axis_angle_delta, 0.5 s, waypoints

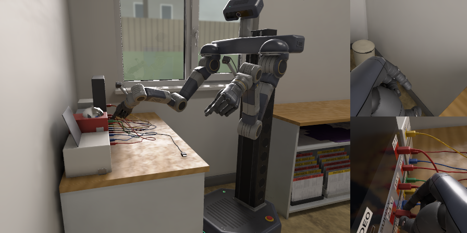R 650 -345 864, 61 -28 -74, -48 -87 -7, 1, tips 13 35 123, 16 58 125, 7 45 62, -10 43 56, -22 42 51. L 526 266 995, 56 -47 -68, -65 -76 -1, 18, tips 15 -24 124, 15 -71 125, 6 -43 74, -10 -40 66, -21 -39 60. Base. Camera 1094 873 1175, -56 -80 -23, -82 58 0

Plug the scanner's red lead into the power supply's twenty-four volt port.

right position: 0.7 -0.1 -0.1; rotation: -0.02 -0.98 -0.21 6.3; gripper: 0.0; thumb: 0.8 3.5 -1.8; index: 0.8 -3.6 -2.1; middle: 0.0 0.0 0.1; ring: 0.0 -0.1 0.0; little: 0.0 0.0 0.0
left position: 0.0 0.0 0.0; gripper: 1.9; thumb: 0.0 0.0 0.0; index: 0.0 0.0 0.0; middle: 0.0 0.0 0.0; ring: 0.0 0.0 -0.1; little: 0.0 0.0 0.0
base: 0.0 0.0 0.0
